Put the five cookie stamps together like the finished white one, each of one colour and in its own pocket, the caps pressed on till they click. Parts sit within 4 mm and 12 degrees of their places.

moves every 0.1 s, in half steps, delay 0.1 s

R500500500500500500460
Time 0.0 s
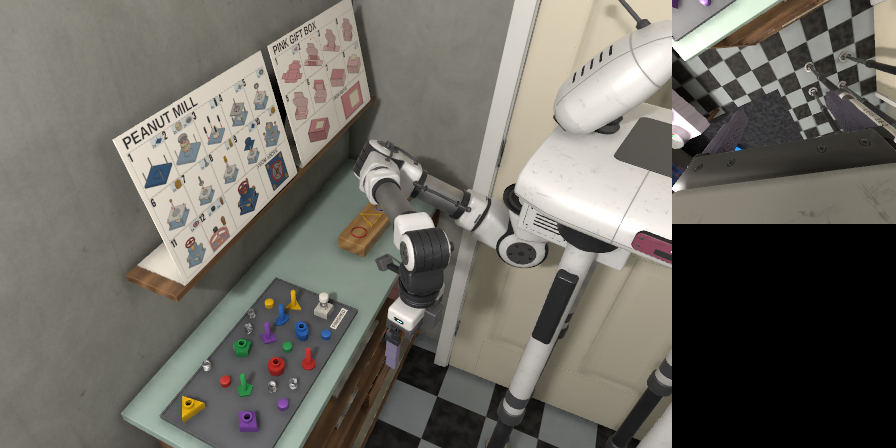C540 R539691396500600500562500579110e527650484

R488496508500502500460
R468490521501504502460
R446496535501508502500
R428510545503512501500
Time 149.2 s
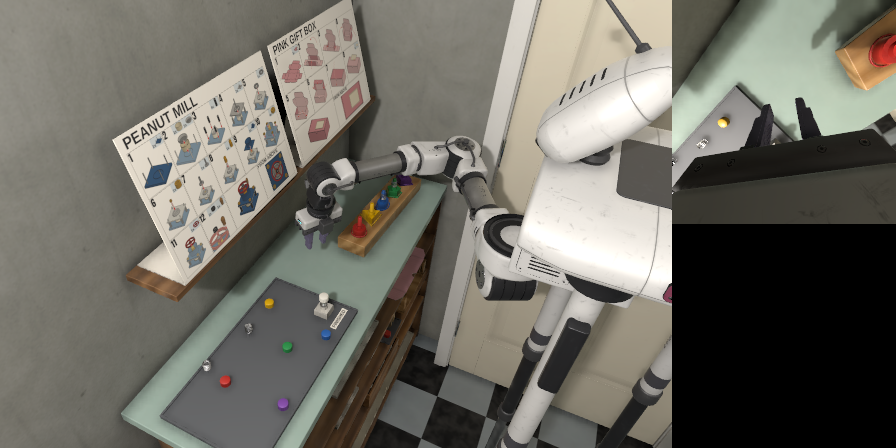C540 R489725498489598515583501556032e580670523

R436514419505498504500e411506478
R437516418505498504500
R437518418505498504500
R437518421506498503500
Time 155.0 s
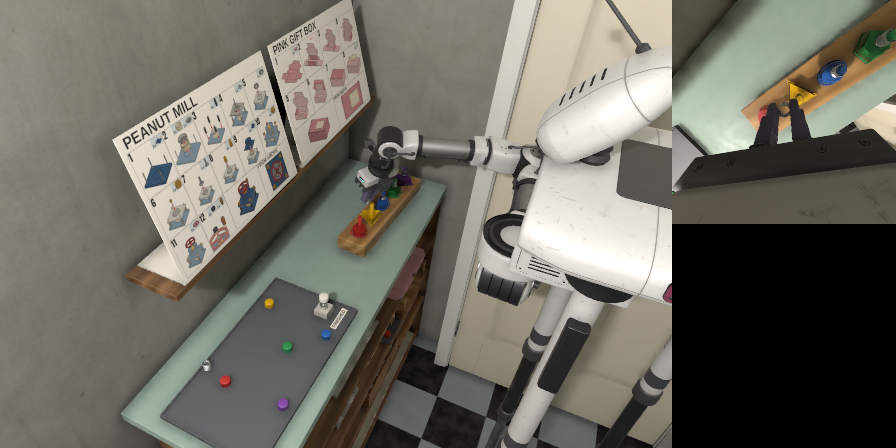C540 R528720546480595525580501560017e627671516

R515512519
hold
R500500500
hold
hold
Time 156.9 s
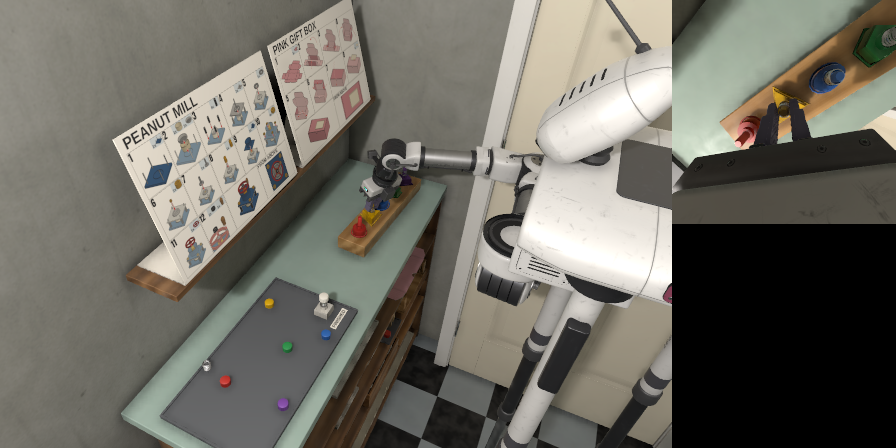C540 R530731549480595525580501560017e630677515

hold
hold
hold
R500486500
R500462500
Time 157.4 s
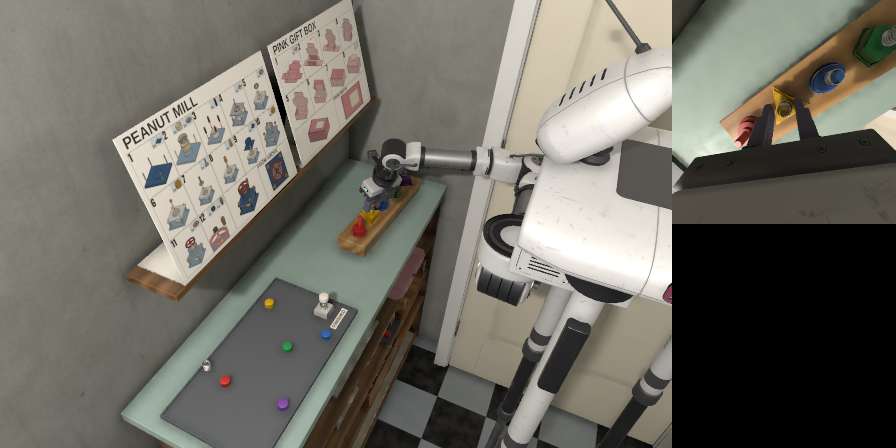C540 R530731549481595525580501560029e630677515

R487450484500498500503
R464458454501496502500
R442474431501494502500
R434488420501494502500e449490519
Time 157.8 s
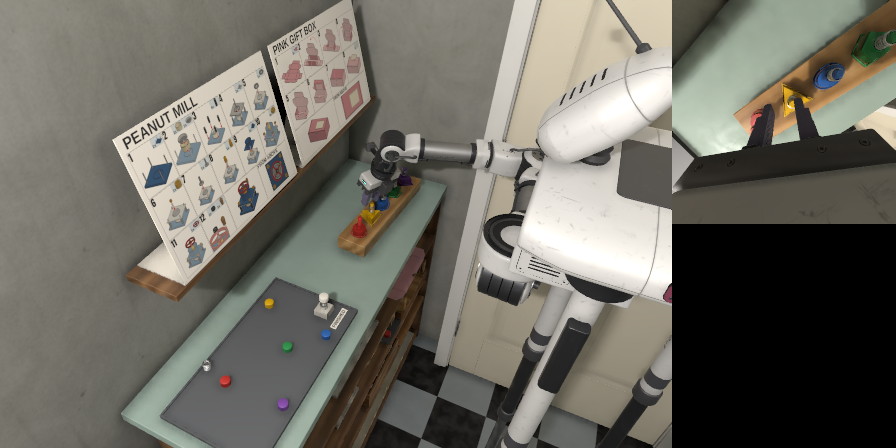C540 R527723545480595525579501561029e628672516

R435496417503494501500e442494520
R435500417503492501500
R433502418501492502500
R432504416500494500500
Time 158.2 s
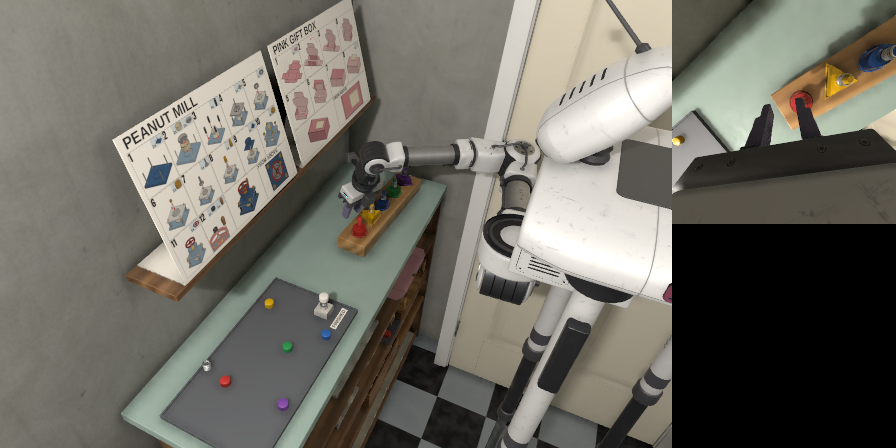C540 R513721527478594525576500565032e616670520

R434506415500494500500
R435506417501492502500
R435508417501492502500
R435508417501494502500
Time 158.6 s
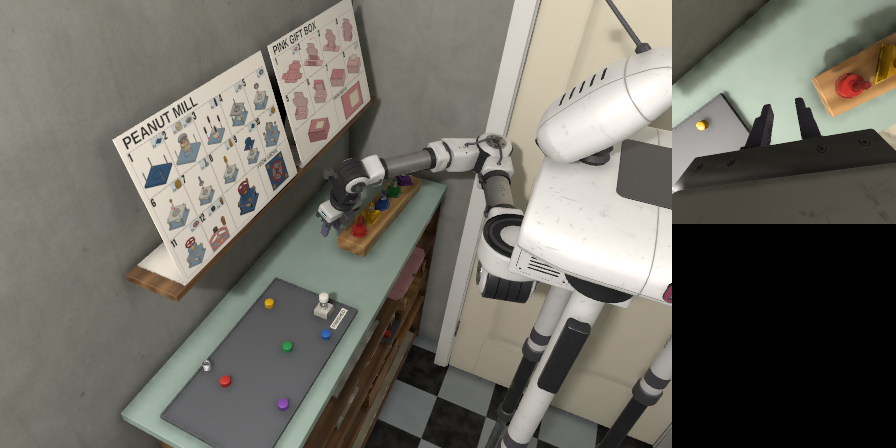C540 R499722509476594525573500569032e599668523

R433510418501494502500e408504498
R433510418501492502500
R435510417501492502500
R435510417501494502500
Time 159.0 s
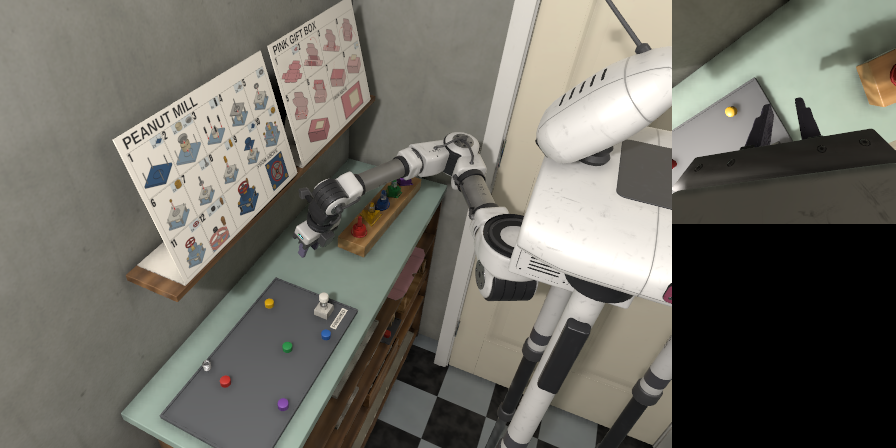C540 R484724491474594524569500572032e578667522

R435512417501494502500
R435514417501492502500
R435514417501492502500
R435514417502494504500e411514457
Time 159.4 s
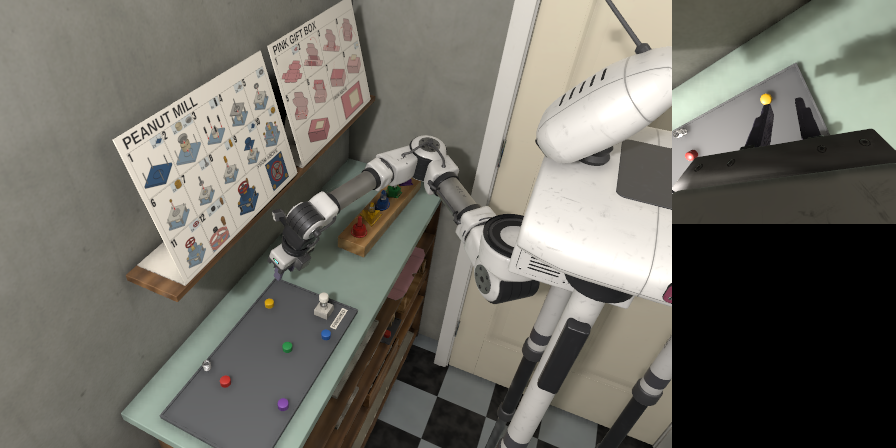C540 R470727473472593524565500576032e557667516

R435514417501494502500
R435516417501492502500
R435516417501492502500
R436518419499494503500
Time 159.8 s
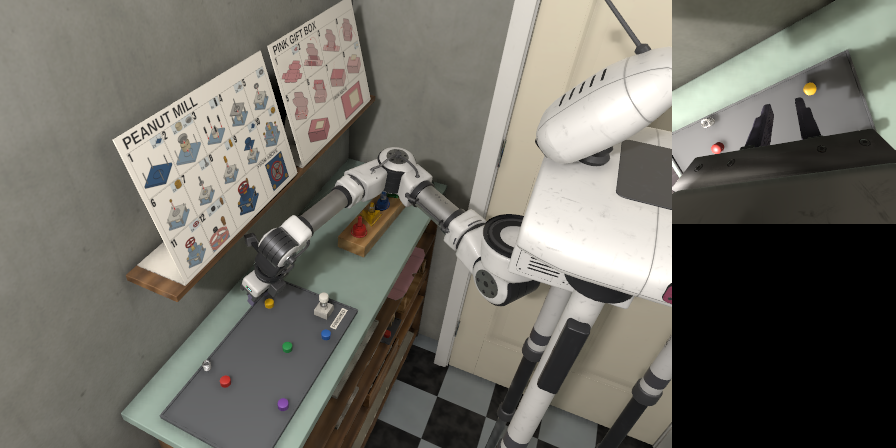C540 R456730455470593524562500579032e538669505

R436518419500494504500
R436518419502492504500
R438520422501492502500
R442520427501494502500
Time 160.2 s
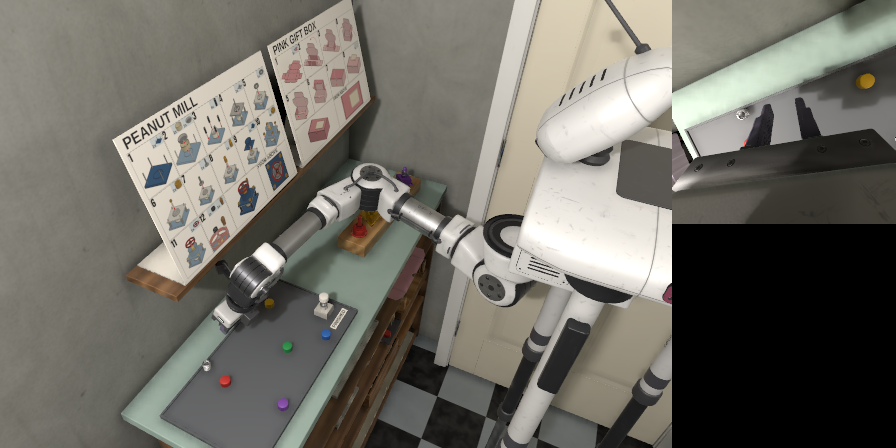C540 R442734437468592523558500582032e522672491

R452518437501494502500e459522440
R463516452
R476512472
R490506490
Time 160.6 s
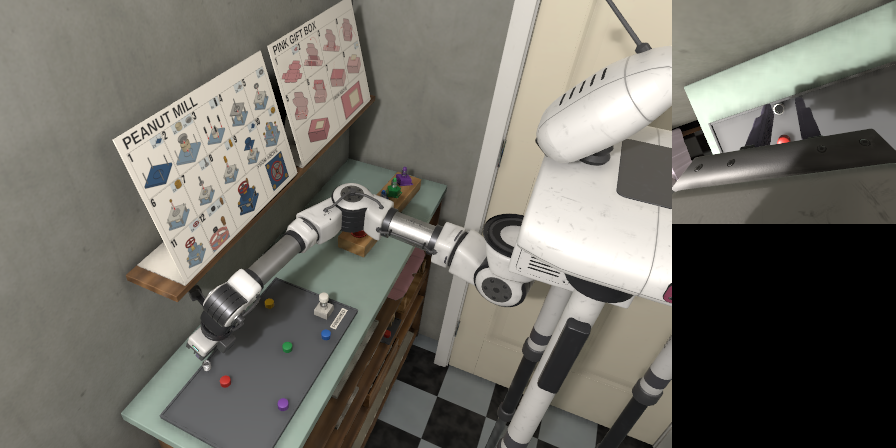C540 R431738424467592522554500584032e512676477

hold
hold
hold
R500500500
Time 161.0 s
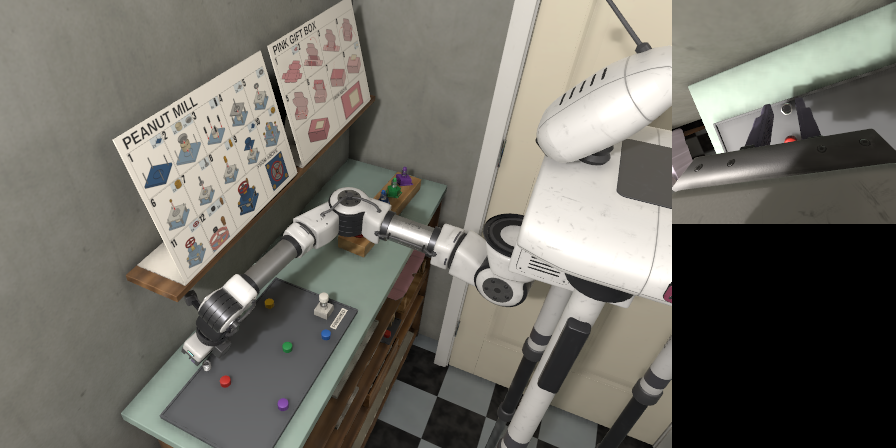C540 R430739422466592522554500584032e511677476

R500502500
R502514499500498500500
R502528499
R500534500
R500532500
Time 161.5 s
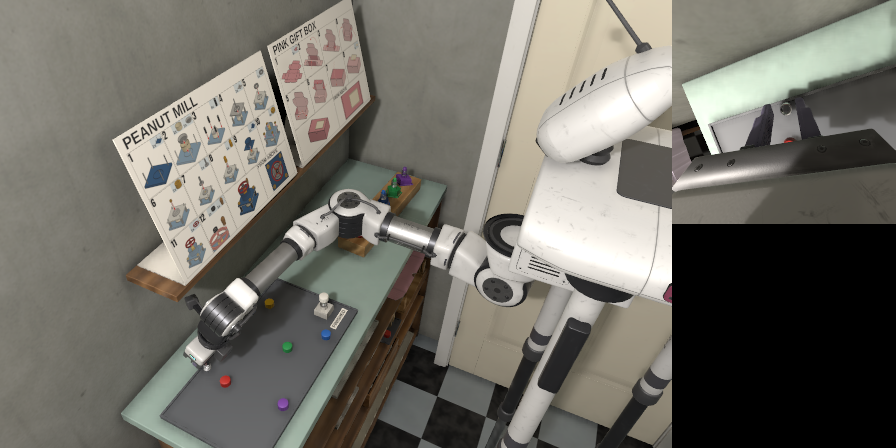C540 R430743422466592521554500584032e511678476

R500524500
R500516500
hold
R500502500
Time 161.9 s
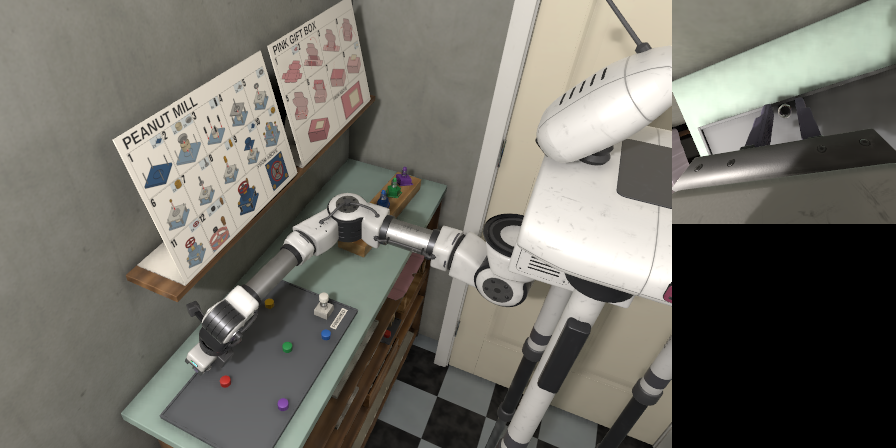C540 R430748422466592521554500584032e511681475

R500500500500500500468
hold
hold
hold
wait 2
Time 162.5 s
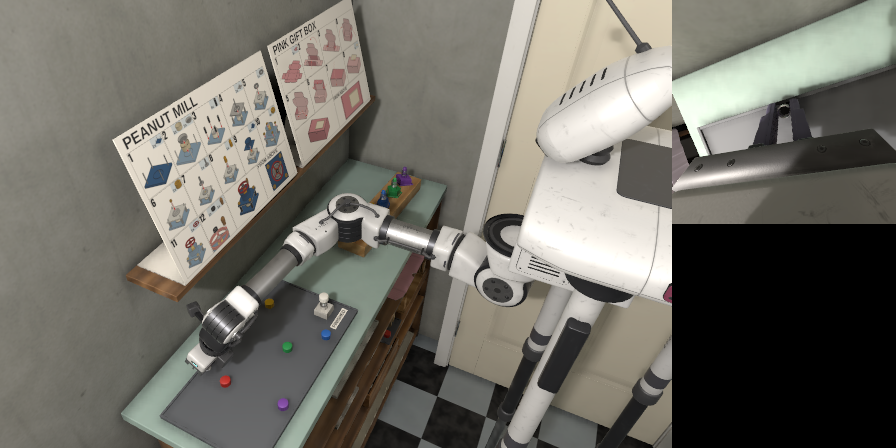C540 R430748422466592521554500584018e511681475

hold
hold
R508482511
R520464524
R538458545500502500500
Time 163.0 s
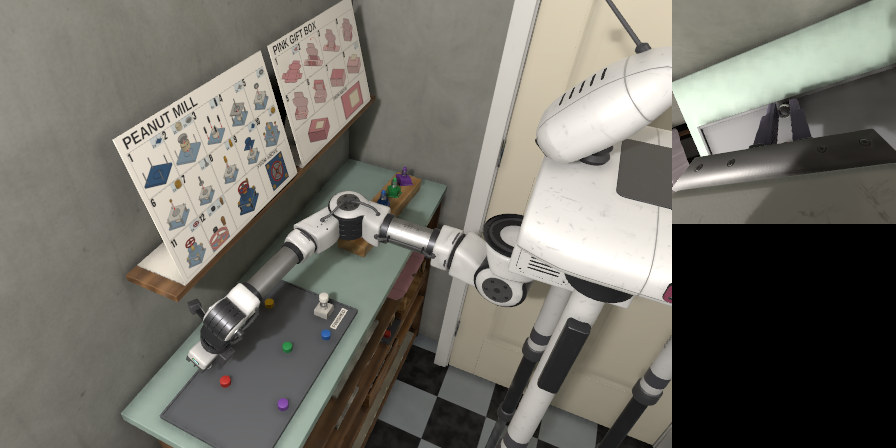C540 R431745424466591522554500584017e512680476

R554464566500504500500
R562470578500504500500
R566472580500504500500e564484577
R566474580500504500500
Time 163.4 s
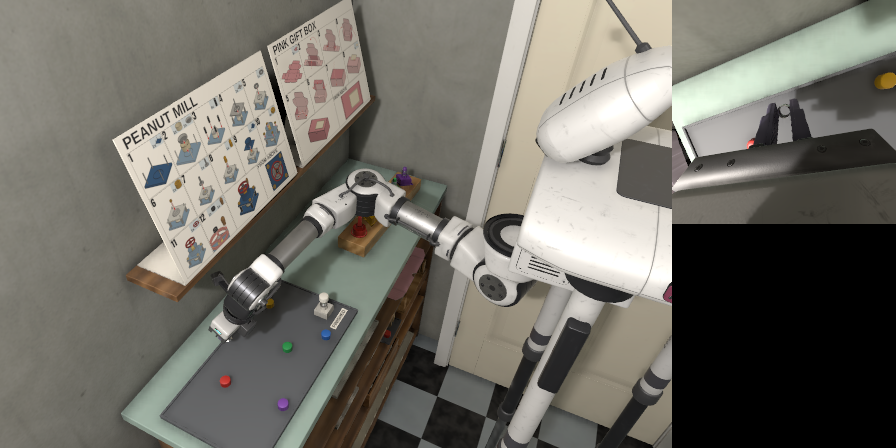C540 R443738438466591522555501583017e521674490

R566476580499504498500
R566476580501504497500
R567478582502504499500
R567480582500504500500
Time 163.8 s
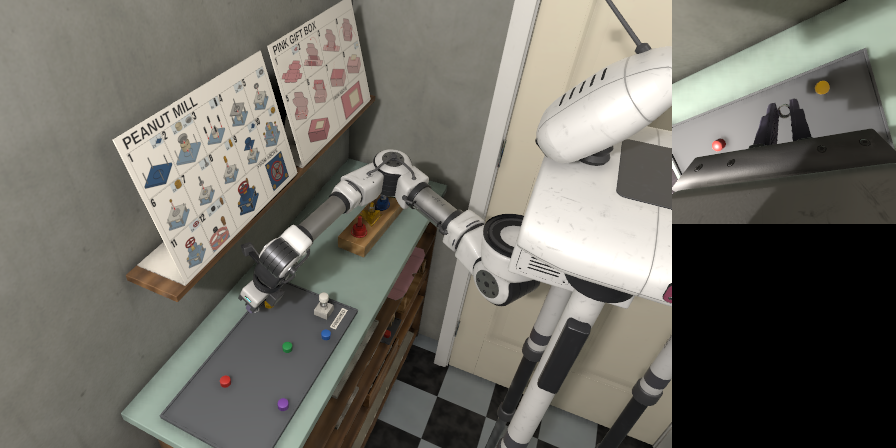C540 R457732455466591523558500582017e537670505

R567480582499504498500e590492549
R566482580499504498500
R566484580500504500500
R567482582502504499500
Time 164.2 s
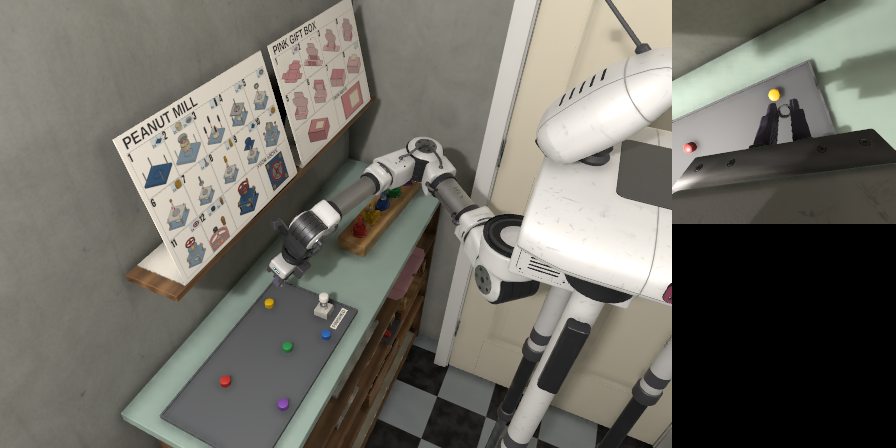C540 R472728473467591524560501580017e558668516

R567482582502504499500
R567484582500504500500e604500519
R567486582500504500500e605506514
R567486582500504500500
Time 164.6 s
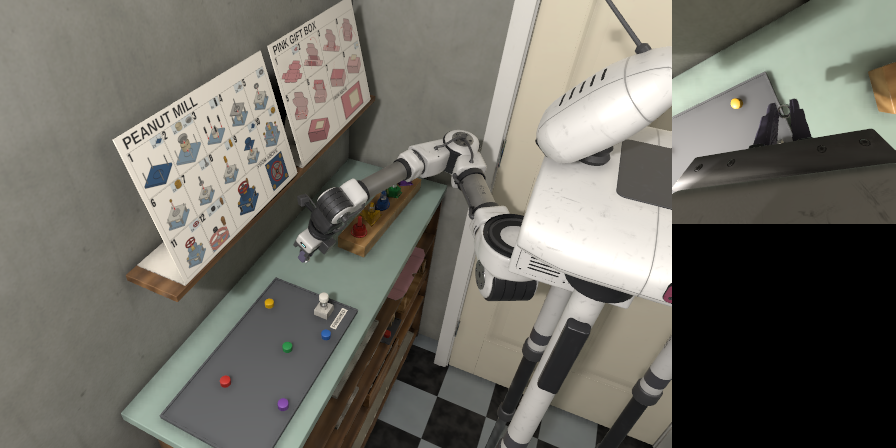C540 R487724491467591525562501578017e580666522

R567488582499504498500
R567490582499504498500
R567492582500504500500
R567492582500504500500
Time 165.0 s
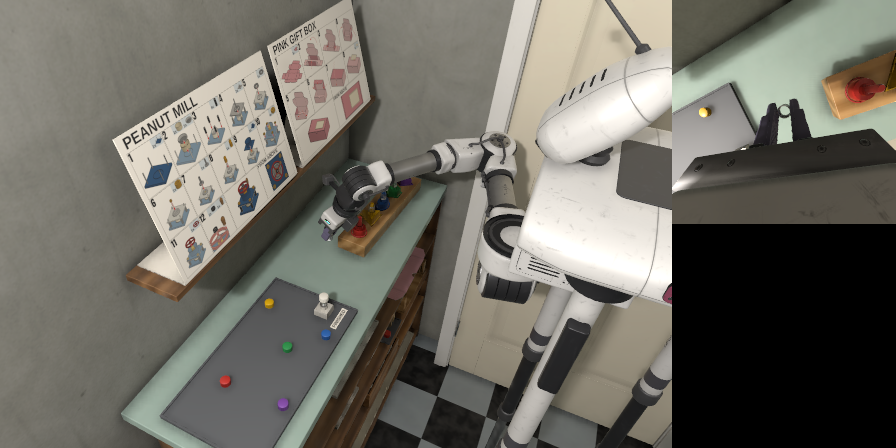C540 R501722509468591526564501577017e603667522

R567494582502504499500
R562498578502504499500e574516481
R556502570500504500500
R546508555
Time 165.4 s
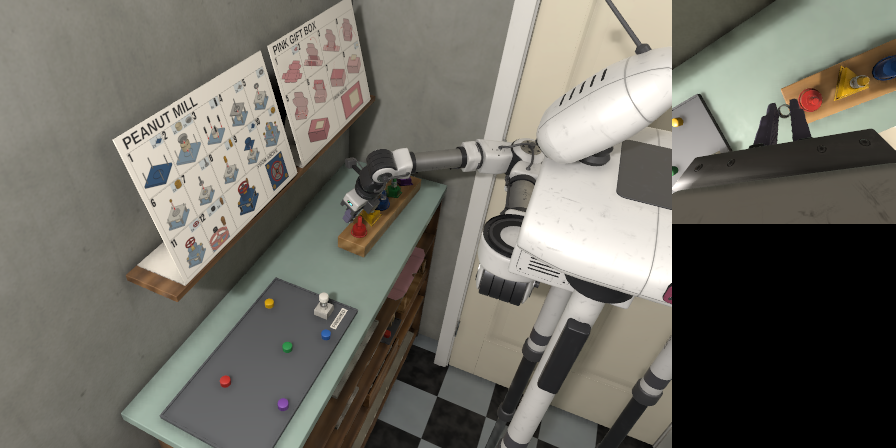C540 R515721526469591527566500575017e622669518

R534510541
R519506522502502499500
R506502506
hold
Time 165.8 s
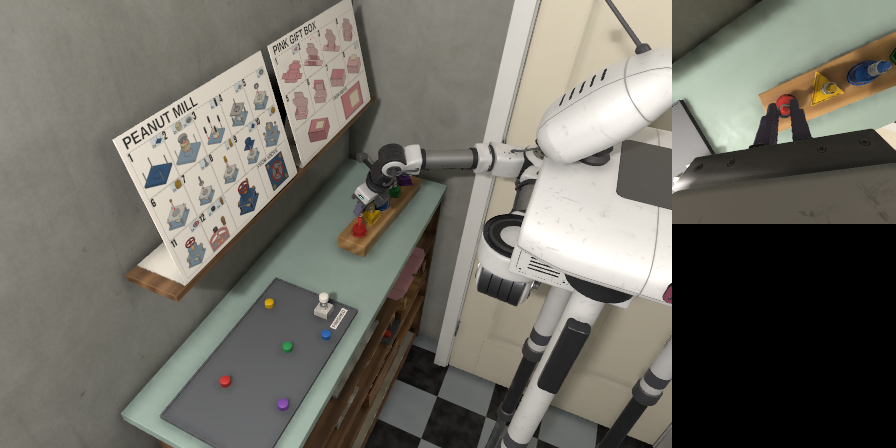C540 R521722533469591528567500574017e629671515

hold
R497508499
R497516499
R498520501
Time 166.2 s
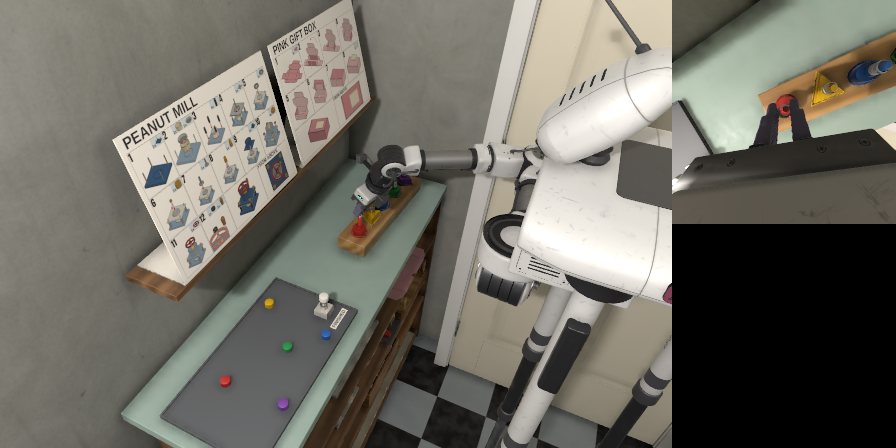C540 R521723533470591528567500574017e629671515

R500524500
R500526500
R500526500
R500522500
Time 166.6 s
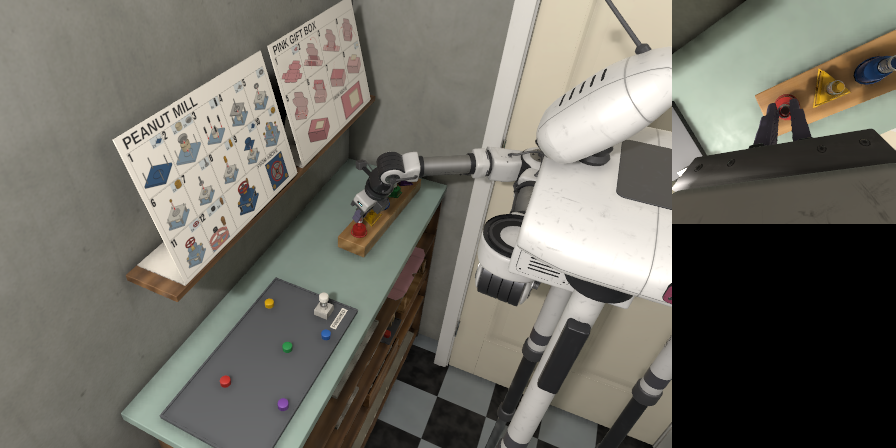C540 R521729533470591528567500574017e629674516

R500516500
R500508500
hold
hold
R500502500499500498512
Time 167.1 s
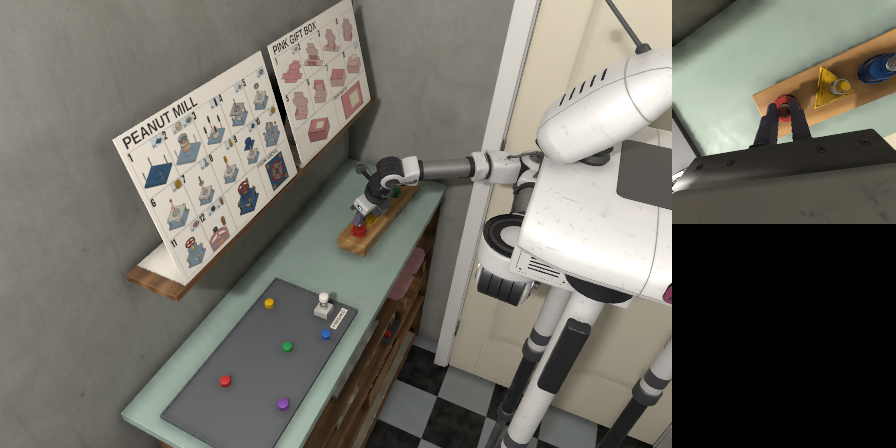C540 R521731533469591528567500574017e629675516

hold
hold
hold
hold
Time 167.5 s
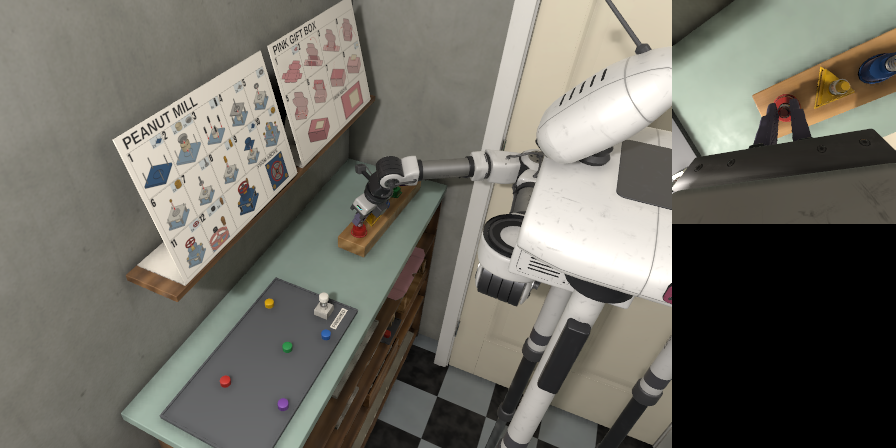C540 R521731533470591528567500574021e629675516

hold
R500486500
R500458500501500502500
R493448479500500500509
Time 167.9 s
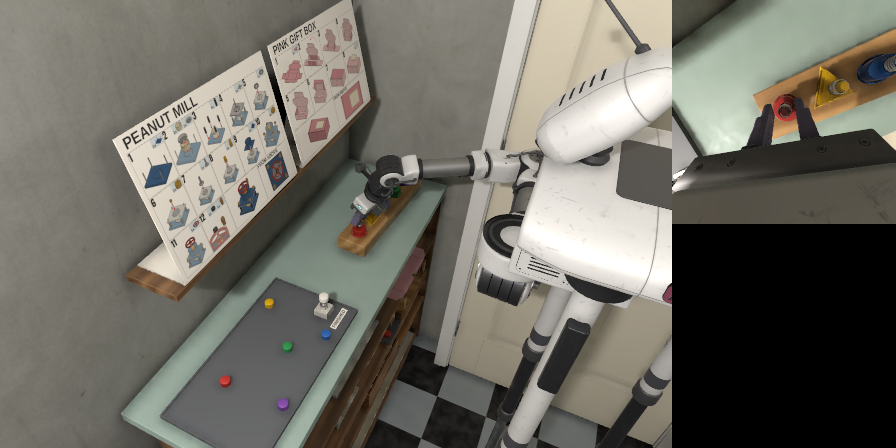C540 R521729533470591528567500574029e629675516

R480456442496498497500
R469474414494496494500
R467490402494496494500e443482517
R467498397494496494500
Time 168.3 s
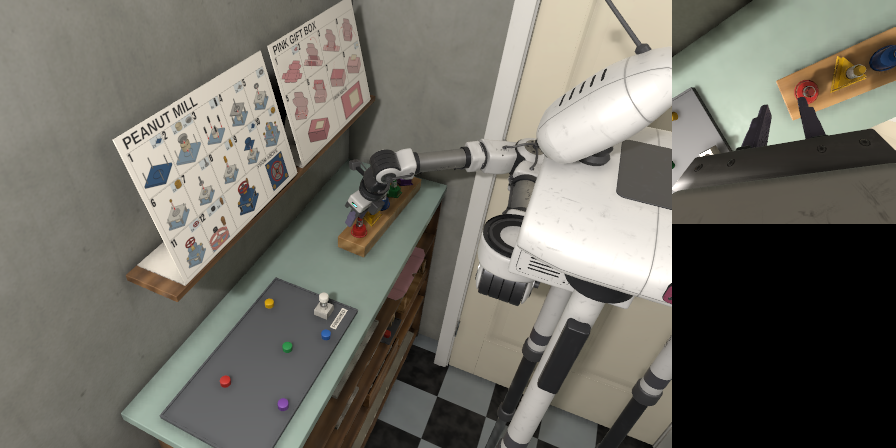C540 R516721520472593525566500575038e624668517

R466504396493496492500
R464506396493496492500
R464508396492496493500
R467510397493496492500
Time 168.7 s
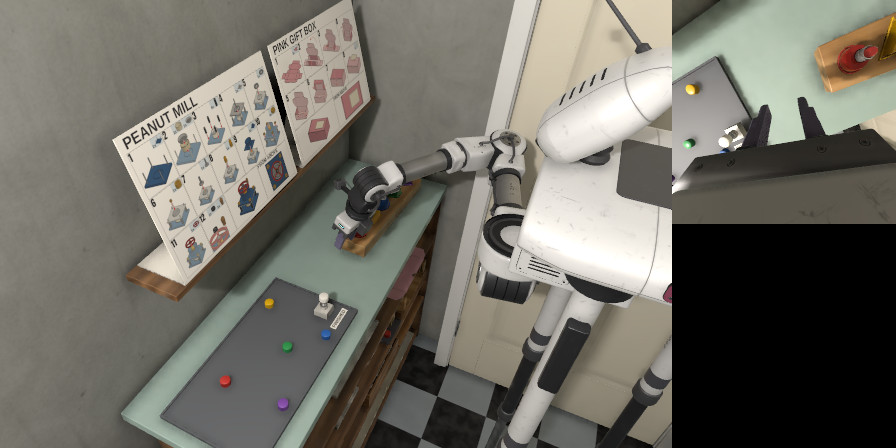C540 R509722497476595520564500577038e608664521

R467512397494496494500
R467514397494496494500
R467514397493496492500
R465514398493496492500
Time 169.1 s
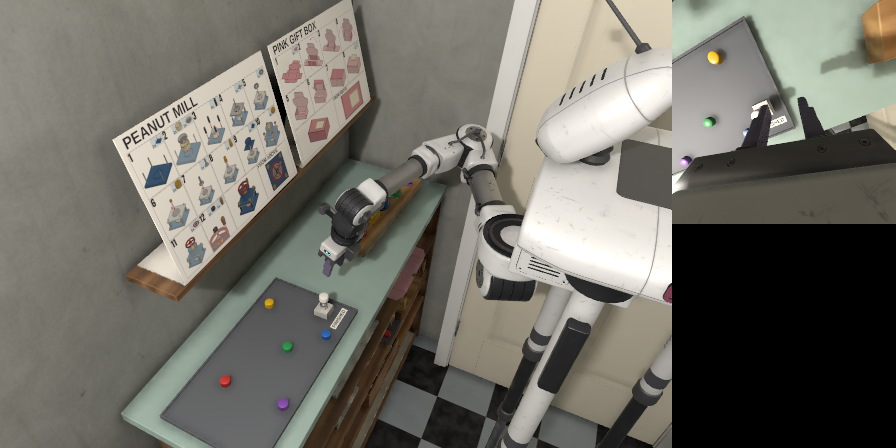C540 R502725475481597515562499579038e587662522

R467516397492496493500
R467516397493494495500
R465516398494496494500
R467518397493496492500
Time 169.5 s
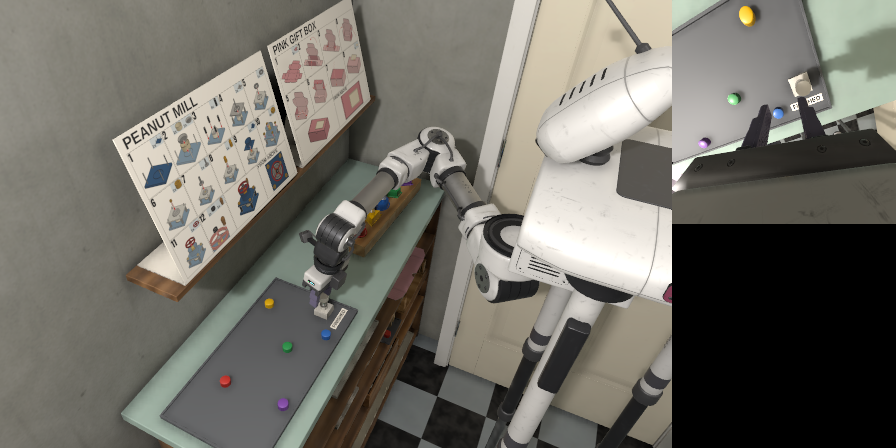C540 R495728453486598510559500581038e563661517

R467520397493496492500
R468520399494496494500e402524444
R466520400494496494500e409526440
R466522400493496492500
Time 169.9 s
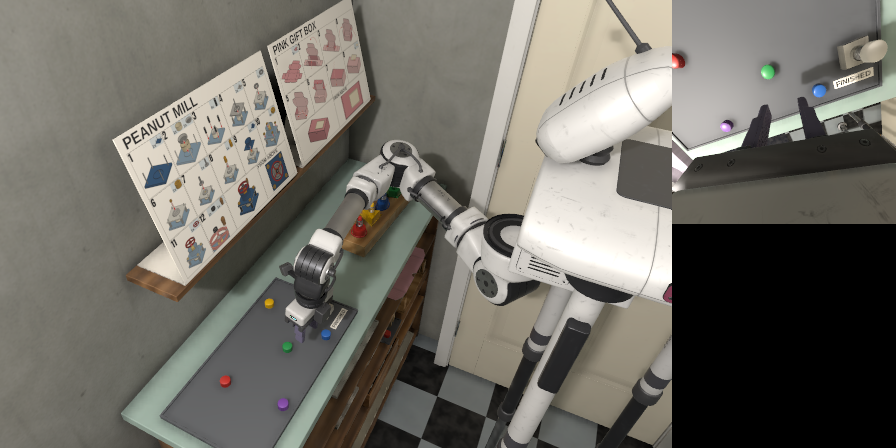C540 R488732430491599506557500582038e541664506

R468524399493496492500
R468524403494496494500
R472526411494496494500
R475524425495496496500
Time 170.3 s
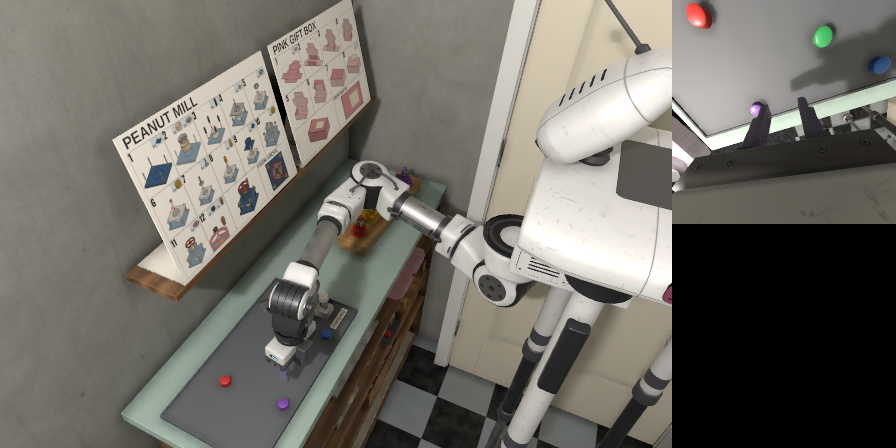C540 R481738409498600502555500584038e523669491

R482520442496496497500
R489514463496498497500
R494506485
hold
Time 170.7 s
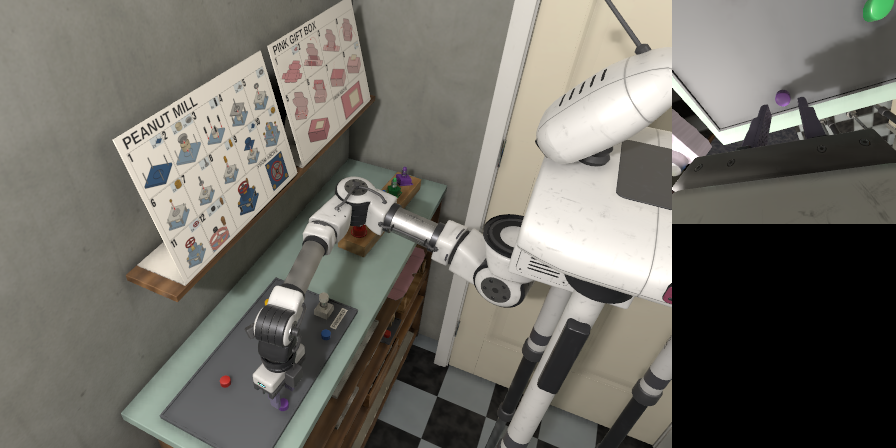C540 R477741398501600500553500585038e515673481

hold
hold
R500512500
R500524500
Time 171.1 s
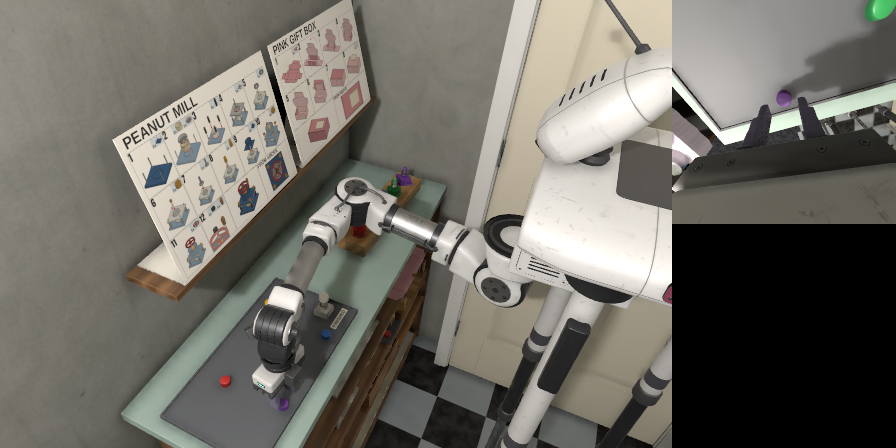C540 R477742398500600499553500585038e515673480

R500532500
R498530501
R500522500
R500514500
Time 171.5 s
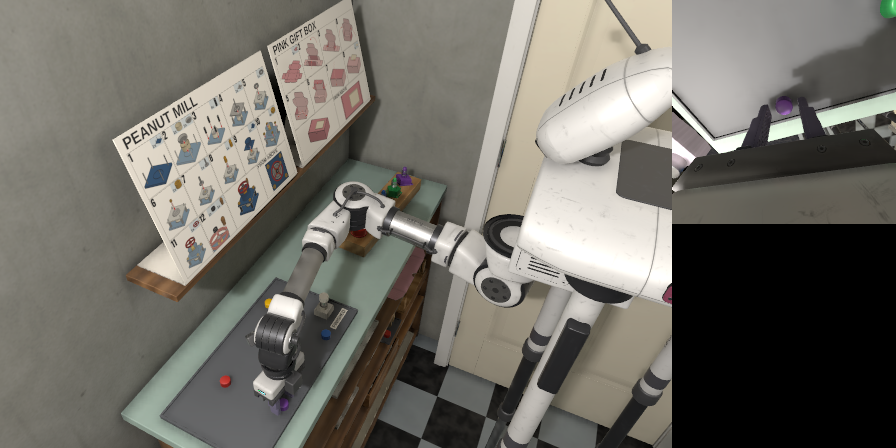C540 R477748398500600499553500585038e514676480

hold
hold
R500500500500500500462
hold
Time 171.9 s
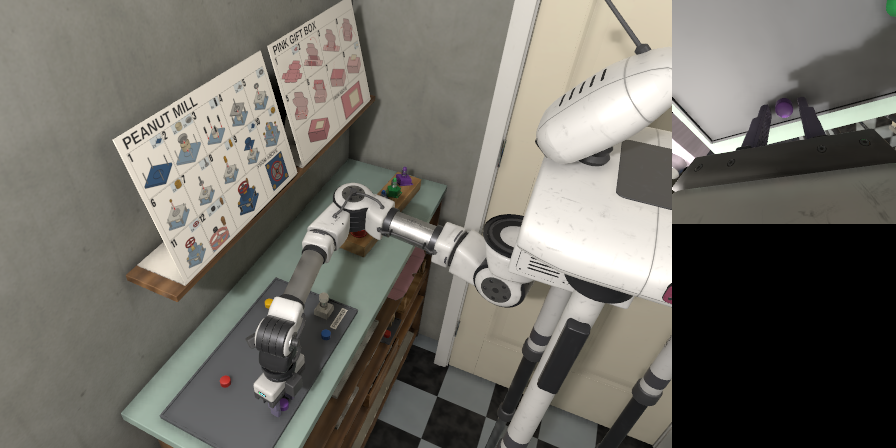C540 R477749398500600499553500585038e514677480

hold
hold
hold
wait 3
R504480512500502500500
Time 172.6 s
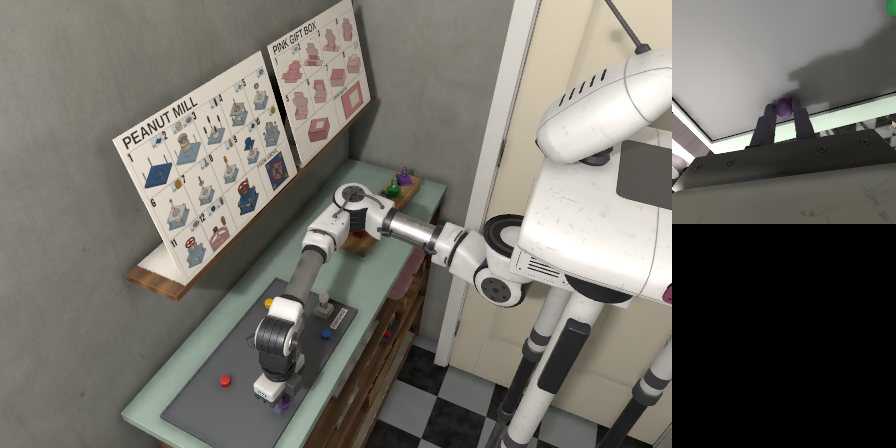C540 R477749398500600499553500585024e514677480

R513458527500506500500
R524452553500510500500
R533454578500514500500
R538460591500516500500
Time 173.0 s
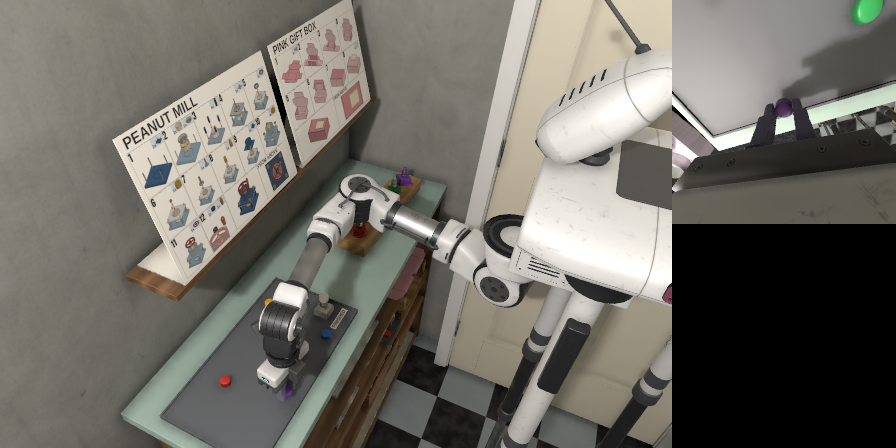C540 R480742404500600499556501583024e518673486

R540466594500516500500
R541472596501516497500
R540474599501516497500
R540476599500516500500
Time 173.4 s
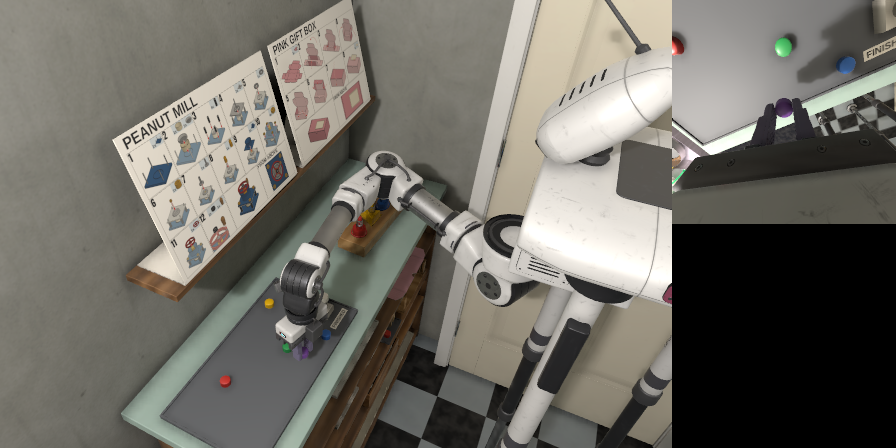C540 R488735425500600499566501575024e535668503

R542478598500516500500
R542480598502516499500
R541482601502516499500
R541482601500516500500
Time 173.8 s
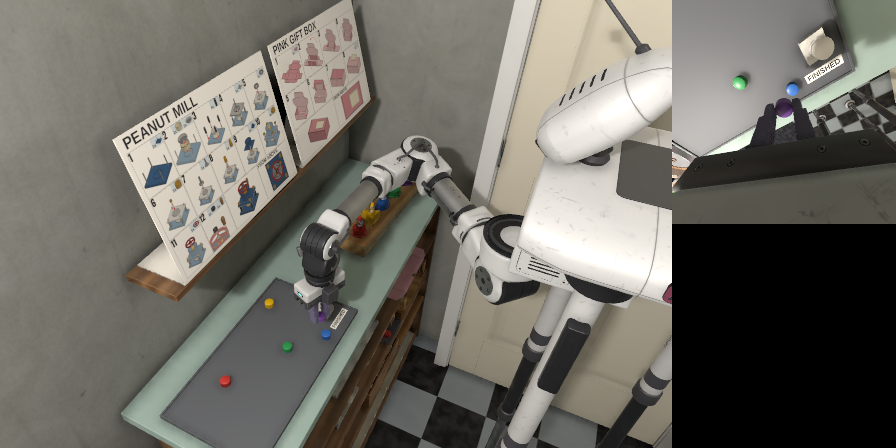C540 R497730446499600499574501567024e556665515

R543482600500516500500
R542484598500516500500
R542486598501516497500
R541488601501516497500
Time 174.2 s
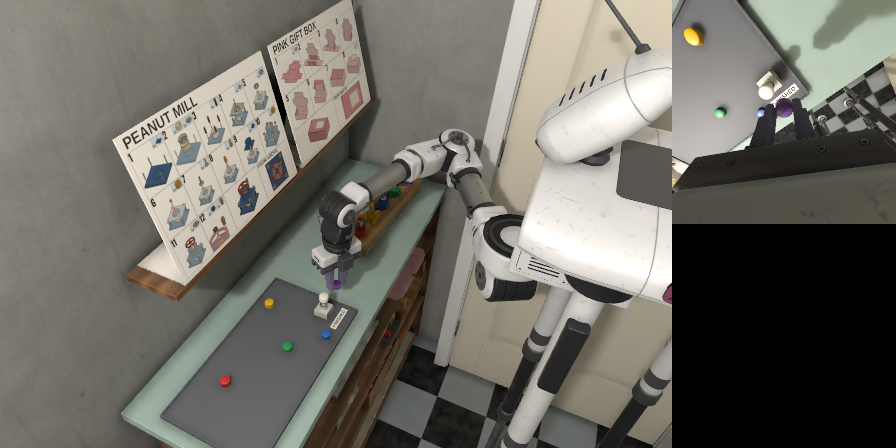C540 R506726468499600499582502557024e580665522

R541488601500516500500
R543488600500516500500
R543488600502516499500
R541490601502516499500
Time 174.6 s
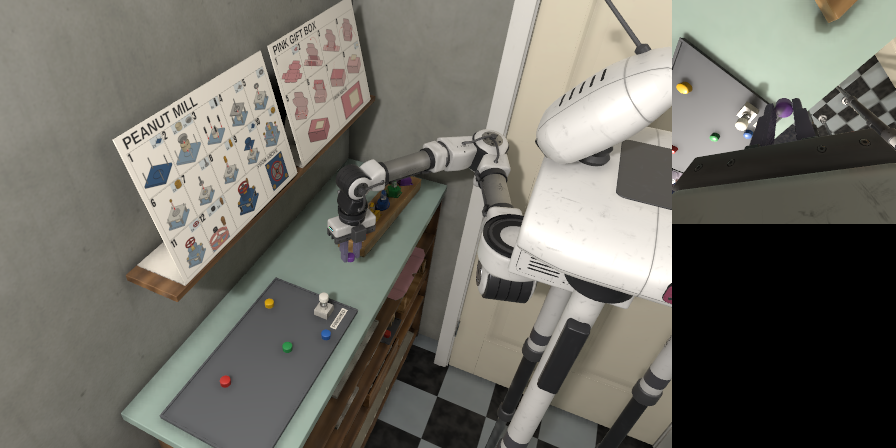C540 R515723489499600499588501547024e600666522

R541490601500516500500
R543492600500516500500
R543492600502516499500
R543492600502516499500
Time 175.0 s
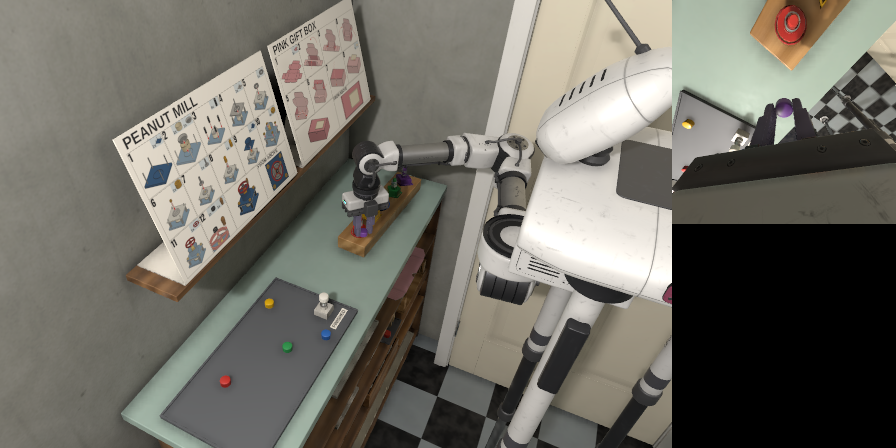C540 R524721511499600499593501536024e615667520

R543494600500516500500
R543496600500516500500
R543496600502516499500
R543496600502516499500
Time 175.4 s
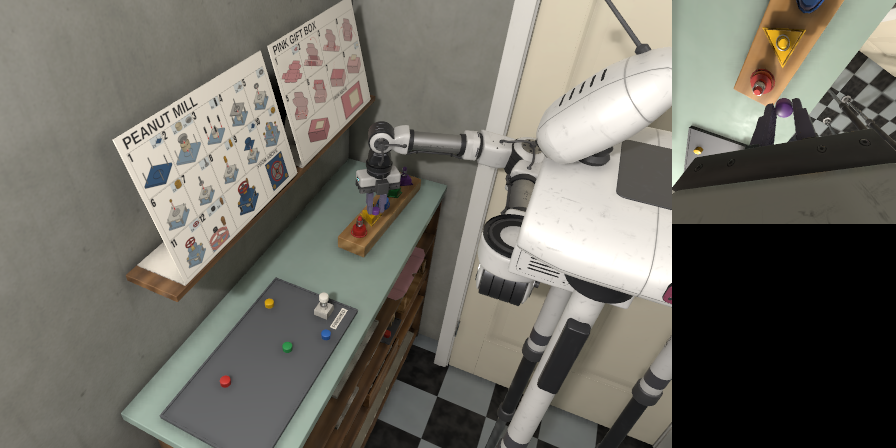C540 R533720533499600499597501525024e623668518

R541496601502516499500
R541498601500516500500
R542500598501516502500
R542502598503516501500
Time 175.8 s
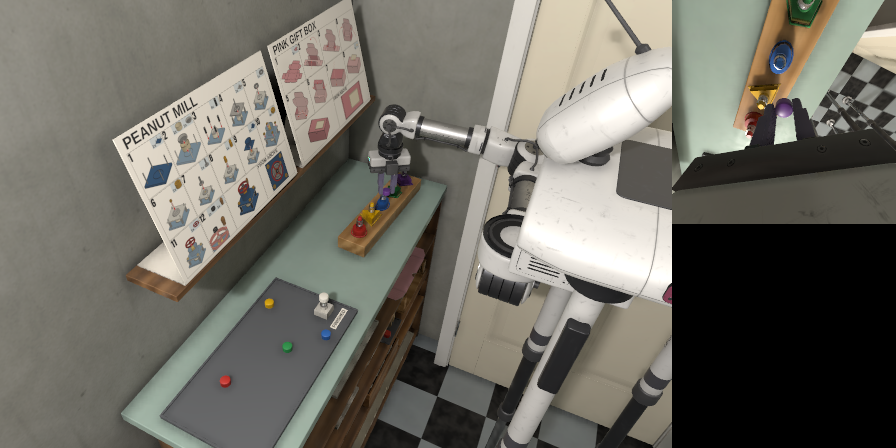C540 R542719555499600499599501513024e624669517

R541502601502516499500
R541504601502516499500
R540508599502516499500
R539512593502516499500
